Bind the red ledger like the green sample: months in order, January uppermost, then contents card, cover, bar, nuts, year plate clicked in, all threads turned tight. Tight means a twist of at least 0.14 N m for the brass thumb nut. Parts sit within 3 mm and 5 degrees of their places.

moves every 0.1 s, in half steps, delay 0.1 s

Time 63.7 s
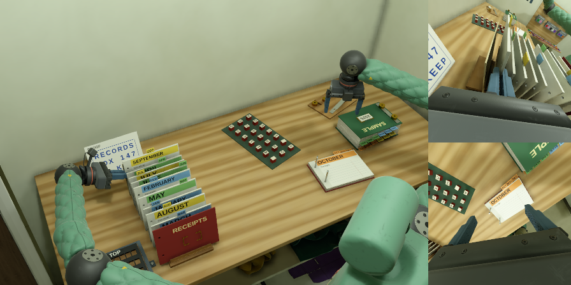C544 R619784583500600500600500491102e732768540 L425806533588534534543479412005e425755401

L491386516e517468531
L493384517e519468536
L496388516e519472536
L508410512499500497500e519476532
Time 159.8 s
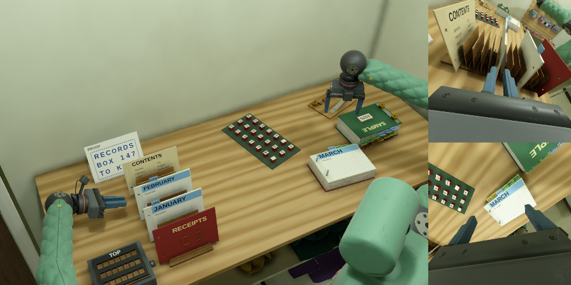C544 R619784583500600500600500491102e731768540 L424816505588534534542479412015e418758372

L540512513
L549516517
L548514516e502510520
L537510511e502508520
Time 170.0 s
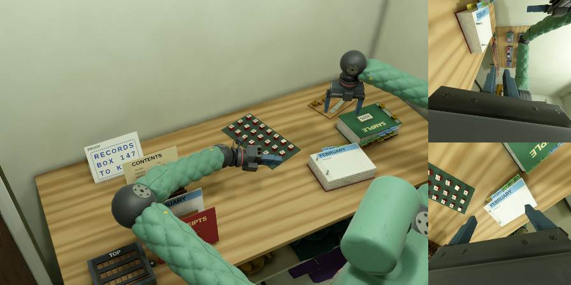C544 R619784583500600500600500491102e731768541 L555801538599517504517406471015e446738434

L407458454520500509500e462474432
L403458452521500507500e463476428
L406462451523502508500e466480427
L407464454522500509500e468488428
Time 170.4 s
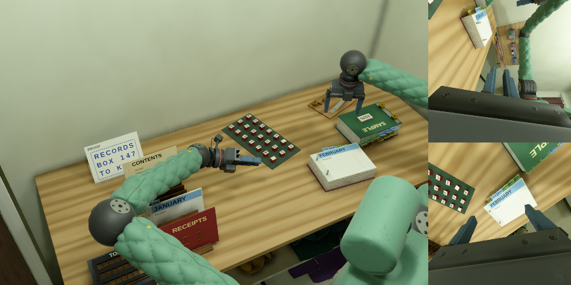C544 R619784583500600500600500491102e731768540 L535793528597521507523413457015e437732416

L405464453522500509500e469490426
L403466452523500508500e471494425
L403472452523500508500e474498428
L401472451522500509500e475502426
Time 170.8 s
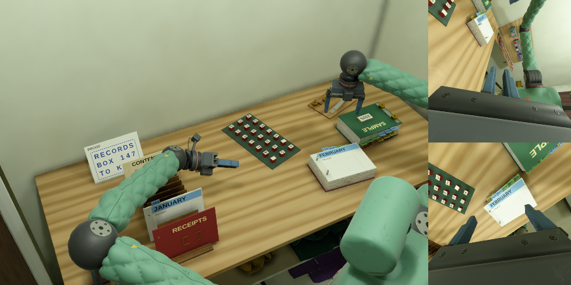C544 R619784583500600500600500491102e731768540 L515787519596526512528423443015e430729397

L404474450522500509500e478504430
L401478451523500508500e480510430
L399480451523500508500e481514431
L399484451523500508500e483516432
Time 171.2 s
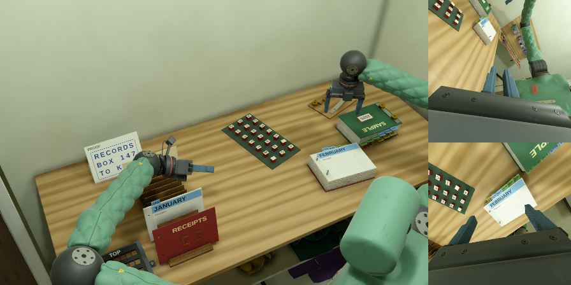C544 R619784583500600500600500491102e731768540 L493782509594529517533435432015e426730379

L401488451522500509500e485520439
L399492451524500510500e485524437
L399498451525498508500e488528443
L399506451523498508500e488532447
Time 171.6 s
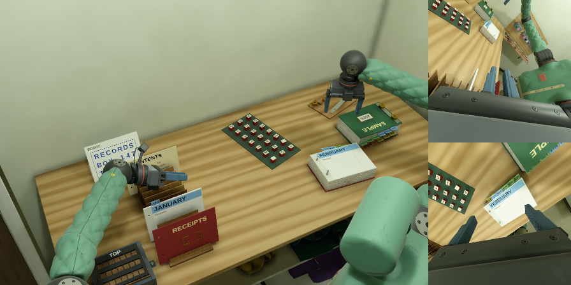C544 R619784583500600500600500491102e731768540 L472781499592532523537450422015e423733363

L401514451522500509500e489534454
L401524451522500509500e489538459
L405538453523500508500e490544467
L412548456521500507500e490546472
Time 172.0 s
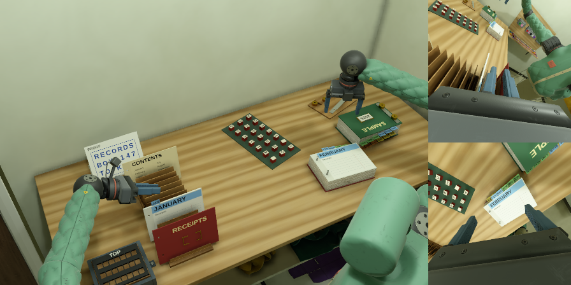C544 R619784583500600500600500491102e731768540 L451787490590533529540466415015e421741351

L425566462517500507500e491548481
L437580469515498506500e491550492
L454594476511500505500e491550507
L468594482507500503500e491546516
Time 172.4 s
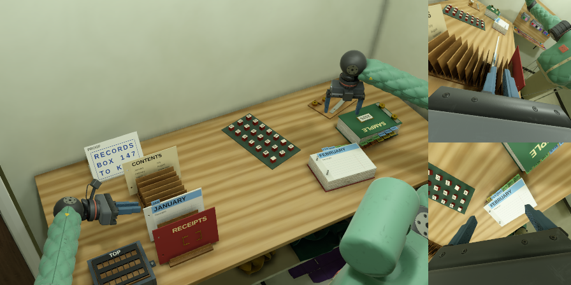C544 R619784583500600500600500491102e731768540 L438804483588533533542477412015e419751346

L485572489e493534521
L491550492502500501500
L495524496502500501500
L499506497
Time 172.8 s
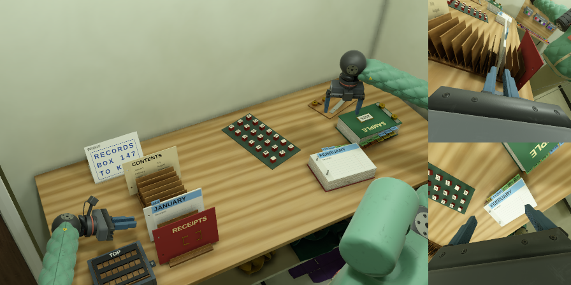C544 R619784583500600500600500491102e731768540 L435816482588533534542479412015e418756347

hold
hold
hold
L520506504
L540512513
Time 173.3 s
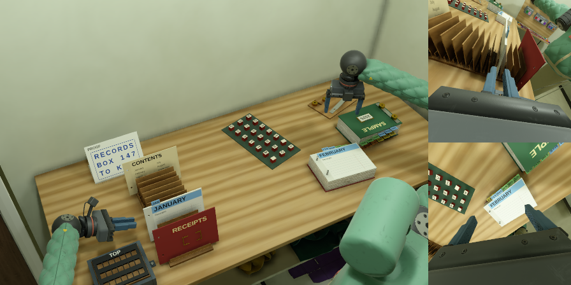C544 R619784583500600500600500491102e731768540 L436816483588533534542479412015e418756347

L551516517e497508527
L546514515e498504525
L537512509e498504525
L525508506
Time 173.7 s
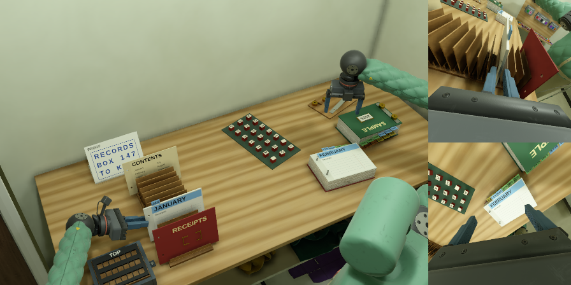C544 R619784583500600500600500491102e731768540 L446820486588533534542479412015e418757350

L514502504
L508500501
hold
hold
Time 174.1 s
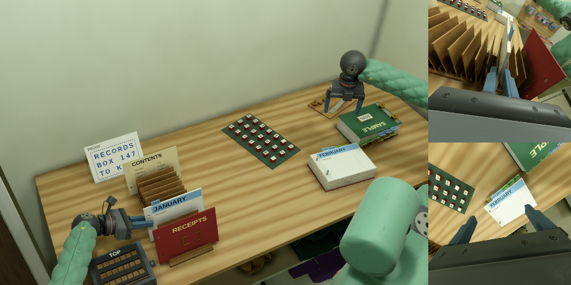C544 R619784583500600500600500491102e731768540 L448821487588533534542479412015e418757351

L499498497500500500485
hold
hold
hold
hold
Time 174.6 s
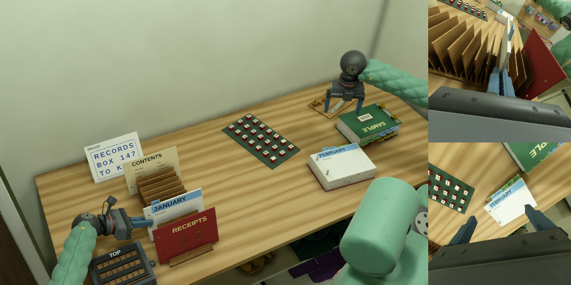C544 R619784583500600500600500491102e731768540 L448821487588533534542479412005e418757351

hold
L498474499
L497448503
L497416507e504470506
L495396511e506458511
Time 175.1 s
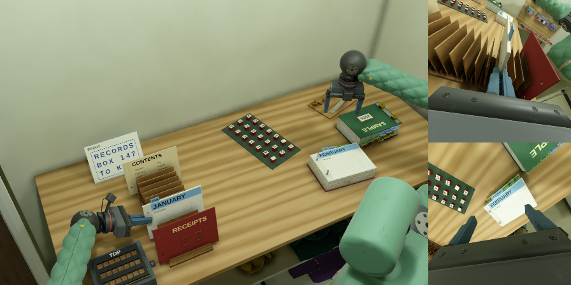C544 R619784583500600500600500491102e731768540 L448814488588534534542479412005e418753350

L491384516e506458516
L491386516e506462516
L491386516e507462518
L493388517e508462523
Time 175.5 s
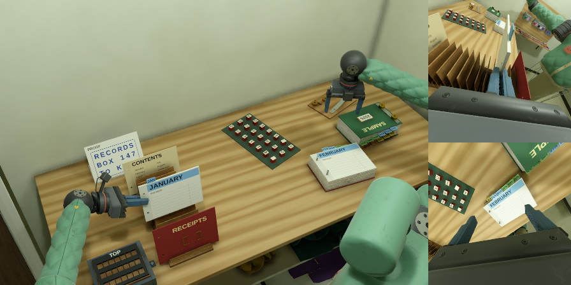C544 R619784583500600500600500491102e731768540 L446791492588534534542479412005e420743351

L507408518499500497500e507466529
L528436521493500495500
L558468527487500495500
L582488533482500492500e505480554
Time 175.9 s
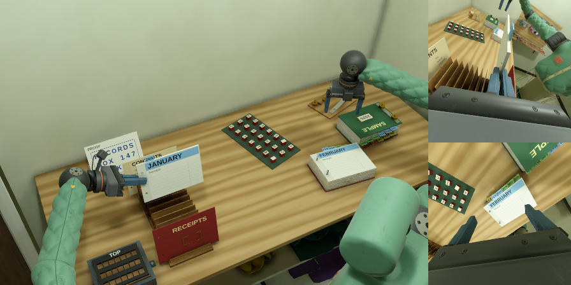C544 R619784583500600500600500491102e731768540 L449774496588534532542475413005e422736355

L597500537478500491500e508478564
L604502538475500492500e510478569
L604504538477500492500e510482574
L607506539478502491500e512484579
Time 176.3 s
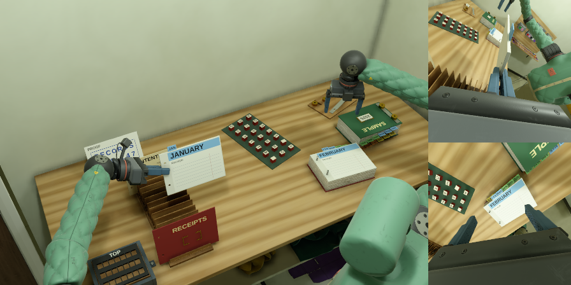C544 R619784583500600500600500491102e731768540 L470775505590534527540458418005e424731367

L604510538478500491500e513488582
L603514539476500490500e516492585
L603516539476500490500e518494590
L604522538475502492500e521498594
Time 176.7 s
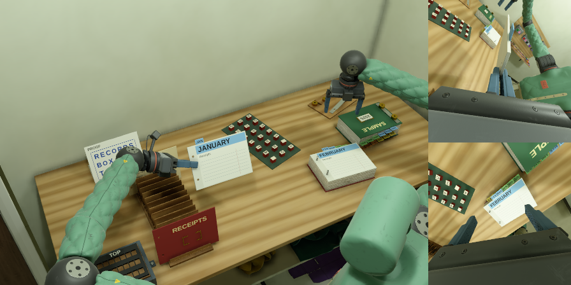C544 R619784583500600500600500491102e731768540 L492778514592532521536442427005e427727382

L603524539477500492500e523504594
L599528538478500491500e524510593
L598530535478500491500e525514593
L598532535478500491500e528518597
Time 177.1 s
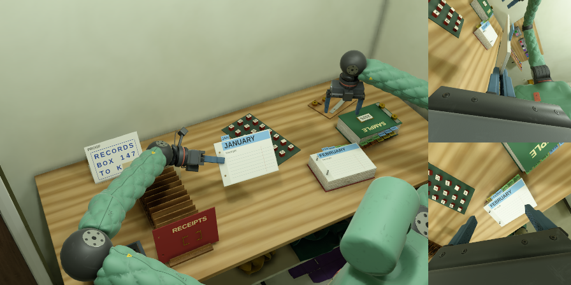C544 R619784583500600500600500491102e731768540 L514784523594530515532428438005e432727400

L597534537480500491500e532522598
L597536537480500491500e535526597
L597536537477500492500
L597538537477500492500
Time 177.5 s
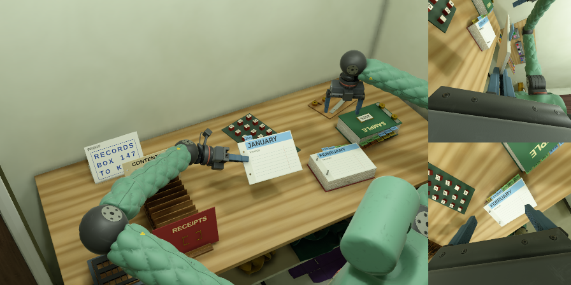C544 R619784583500600500600500491102e731768540 L535792531596526510528418451005e439730418

L595538536478500491500e546536596
L595538536478500491500
L597538537478500491500
L595536536479500493500e555548591
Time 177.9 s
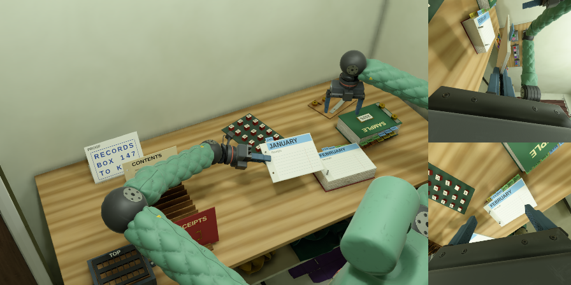C544 R619784583500600500600500491102e731768541 L555801540597522505522409466005e449737437

L597538537479500493500e560546589
L599536538478500491500e566548589
L599536538478500491500
L597536537478500491500
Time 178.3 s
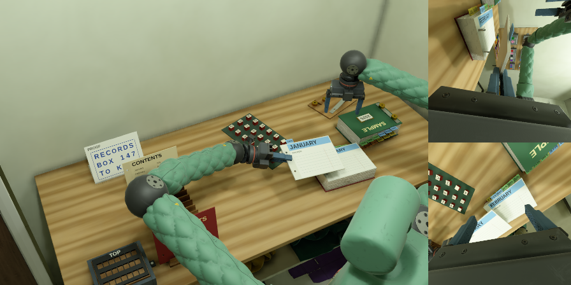C544 R619784583500600500600500491102e731768541 L576810548599517501517403481005e461745453

L597536537478500491500e576558578
L592534535480500491500
L578526531483500495500
L562520522487500495500
